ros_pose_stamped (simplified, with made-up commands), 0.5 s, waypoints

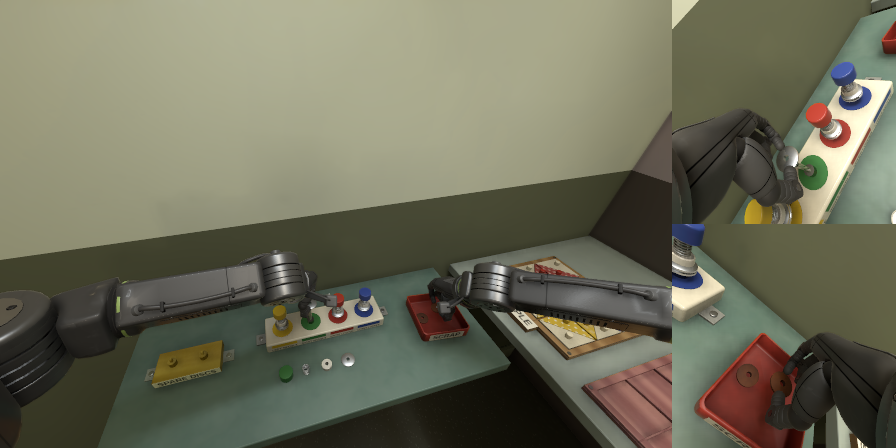R 466 -366 795, 0 0 -100, 100 -10 0, 14, tips 13 20 90, 14 56 92, 5 37 57, -8 35 51, -18 34 46. L 521 -71 844, 0 0 -100, -92 40 0, 13, tips 14 -21 91, 15 -56 92, 5 -37 54, -8 -35 49, -18 -34 44. Base. Camera 139 -26 1317, 80 -22 -56, -27 -96 0
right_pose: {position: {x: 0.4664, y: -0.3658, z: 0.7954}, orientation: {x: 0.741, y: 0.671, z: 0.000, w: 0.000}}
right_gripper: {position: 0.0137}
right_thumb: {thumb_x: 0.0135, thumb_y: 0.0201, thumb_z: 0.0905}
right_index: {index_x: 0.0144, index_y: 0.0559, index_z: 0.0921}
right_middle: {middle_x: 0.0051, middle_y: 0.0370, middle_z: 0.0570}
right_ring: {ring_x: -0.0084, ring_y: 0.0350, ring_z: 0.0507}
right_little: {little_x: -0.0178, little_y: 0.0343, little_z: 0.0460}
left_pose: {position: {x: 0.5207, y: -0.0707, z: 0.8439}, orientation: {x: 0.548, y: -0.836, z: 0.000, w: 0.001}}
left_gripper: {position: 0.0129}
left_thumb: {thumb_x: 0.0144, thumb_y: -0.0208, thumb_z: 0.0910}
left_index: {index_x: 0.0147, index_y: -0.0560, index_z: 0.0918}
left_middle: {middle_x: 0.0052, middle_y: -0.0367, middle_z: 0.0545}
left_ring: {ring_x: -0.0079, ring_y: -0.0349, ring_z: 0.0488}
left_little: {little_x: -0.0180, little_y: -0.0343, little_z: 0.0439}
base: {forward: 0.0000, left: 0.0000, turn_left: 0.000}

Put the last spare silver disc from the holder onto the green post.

right_pose: {position: {x: 0.4667, y: -0.3651, z: 0.7954}, orientation: {x: 0.741, y: 0.671, z: 0.000, w: 0.000}}
right_gripper: {position: 0.0107}
right_thumb: {thumb_x: 0.0132, thumb_y: 0.0217, thumb_z: 0.0896}
right_index: {index_x: 0.0149, index_y: 0.0526, index_z: 0.0909}
right_middle: {middle_x: 0.0051, middle_y: 0.0370, middle_z: 0.0571}
right_ring: {ring_x: -0.0087, ring_y: 0.0347, ring_z: 0.0499}
right_little: {little_x: -0.0174, little_y: 0.0343, little_z: 0.0461}
left_pose: {position: {x: 0.5207, y: -0.0691, z: 0.8376}, orientation: {x: 0.548, y: -0.836, z: 0.000, w: 0.001}}
left_gripper: {position: 0.0000}
left_thumb: {thumb_x: 0.0146, thumb_y: -0.0229, thumb_z: 0.0894}
left_index: {index_x: 0.0155, index_y: -0.0513, index_z: 0.0904}
left_middle: {middle_x: 0.0052, middle_y: -0.0367, middle_z: 0.0544}
left_ring: {ring_x: -0.0079, ring_y: -0.0350, ring_z: 0.0487}
left_little: {little_x: -0.0178, little_y: -0.0343, little_z: 0.0438}
